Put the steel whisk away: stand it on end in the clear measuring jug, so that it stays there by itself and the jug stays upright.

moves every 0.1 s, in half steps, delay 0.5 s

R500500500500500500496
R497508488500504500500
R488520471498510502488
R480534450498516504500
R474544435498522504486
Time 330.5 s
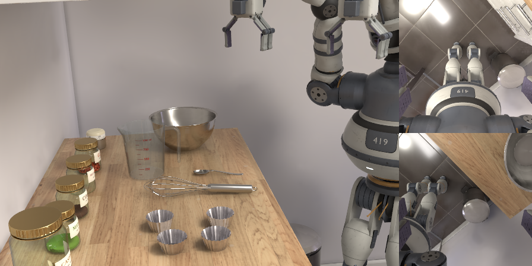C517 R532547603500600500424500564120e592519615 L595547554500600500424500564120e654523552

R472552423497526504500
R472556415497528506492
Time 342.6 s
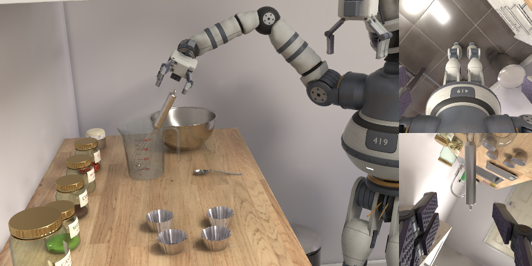C517 R479567589483526405589546496063e553532651 L595547554500600500424500565120e654523552

hold
hold
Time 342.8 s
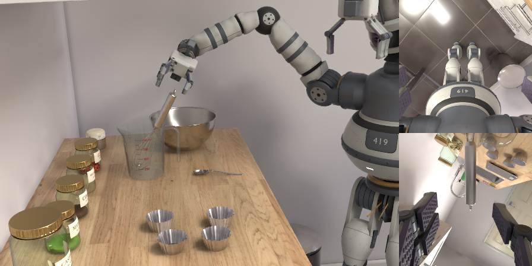C517 R479567589483526405589546496063e553532651 L595547554500600500424500565120e654523552

hold
hold
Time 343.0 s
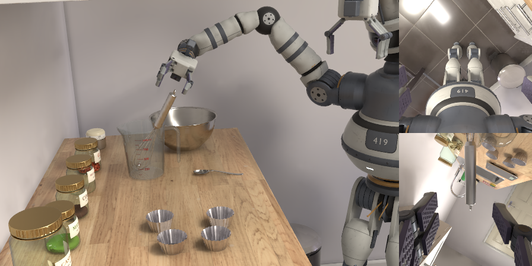C517 R479567589483526405589546496063e553532651 L595547554500600500424500565120e654523552

done
